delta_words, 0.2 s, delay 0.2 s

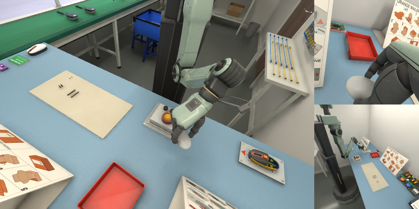R 147 469 247, 4 99 -15, -91 -3 -42, 31, tips 19 21 149, 19 88 150, 8 54 76, -14 51 67. Base. Camera 621, 9 76 64, 99 -11 0

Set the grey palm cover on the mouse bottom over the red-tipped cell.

R right 111 down 4 near 21 ccw 14 close 15t500511499i501490499m500499501r500500500 B500500500
